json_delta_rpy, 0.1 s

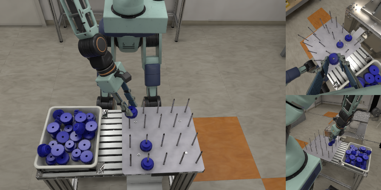R 428 2 170, 16 40 -90, 92 -40 -2, 34. Base. Camera 958 -6 871, -64 6 -76, 5 100 4

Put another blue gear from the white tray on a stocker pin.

{"arm": {"position": {"x": -3.3, "y": 14.2, "z": -4.9}, "rotation": {"roll": 1.2, "pitch": -0.3, "yaw": 2.5}, "grip": 0.18}}
